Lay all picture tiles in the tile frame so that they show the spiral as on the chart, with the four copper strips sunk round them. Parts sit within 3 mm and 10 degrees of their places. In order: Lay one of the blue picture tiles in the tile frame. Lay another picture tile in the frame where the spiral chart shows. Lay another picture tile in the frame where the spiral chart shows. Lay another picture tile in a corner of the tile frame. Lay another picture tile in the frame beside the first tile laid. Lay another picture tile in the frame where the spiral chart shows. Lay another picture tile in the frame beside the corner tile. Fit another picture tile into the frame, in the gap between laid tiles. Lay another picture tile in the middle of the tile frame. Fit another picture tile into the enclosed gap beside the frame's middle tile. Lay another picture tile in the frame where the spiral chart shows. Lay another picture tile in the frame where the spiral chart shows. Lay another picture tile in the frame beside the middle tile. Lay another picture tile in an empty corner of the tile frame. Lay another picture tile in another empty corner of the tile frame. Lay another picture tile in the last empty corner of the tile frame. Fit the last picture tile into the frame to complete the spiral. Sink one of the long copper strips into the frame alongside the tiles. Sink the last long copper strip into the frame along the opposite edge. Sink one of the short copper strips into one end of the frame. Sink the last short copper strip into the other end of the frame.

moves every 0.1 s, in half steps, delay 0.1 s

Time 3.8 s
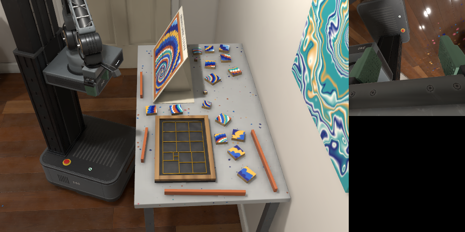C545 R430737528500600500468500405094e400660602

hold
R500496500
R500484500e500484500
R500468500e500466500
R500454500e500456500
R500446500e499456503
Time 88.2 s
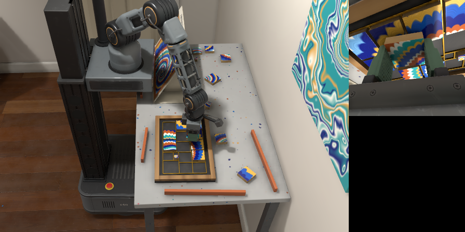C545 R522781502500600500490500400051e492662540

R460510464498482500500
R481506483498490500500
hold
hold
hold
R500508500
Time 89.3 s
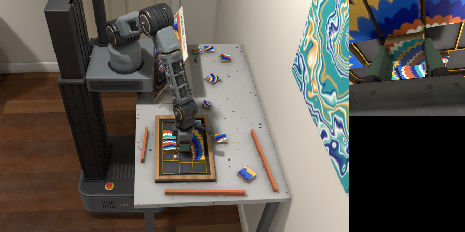C545 R515787495500600500503500400051e488667532

R500508500
hold
hold
R500502500500500500510
R500502500500500500506
hold
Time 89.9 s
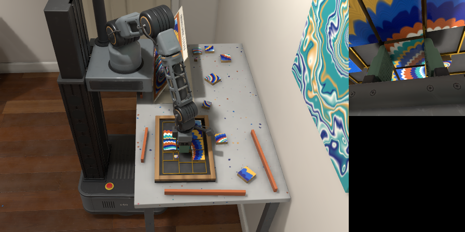C545 R515789495500600500503500400051e488668532

hold
hold
hold
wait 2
R500484500
R501466504500502500508
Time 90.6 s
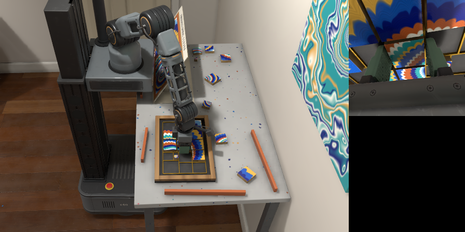C545 R515789495500600500503500400057e489668532

R507458517500506500500
R518460536500510500500
R533474566500520500500
R545490594500530500500
R553498613500534500500
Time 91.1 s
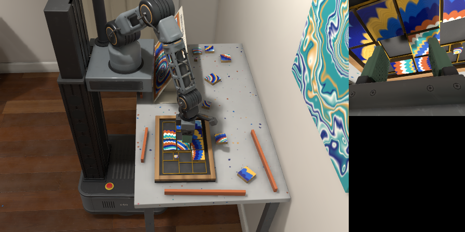C545 R520780505500600499491499400065e488660539

R556500621500536500500
R554500625502538500500
R555500625502538500500
R553500625502538500500
R551500626500538500500
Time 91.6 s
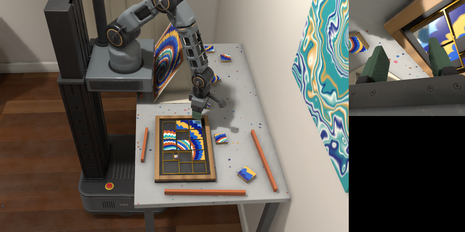C545 R534780537500600499459499409065e498656556

R551500628500538500500
R551500628502536498500
R549500628502536498500
R549500628502536500500
R549500630502538500500
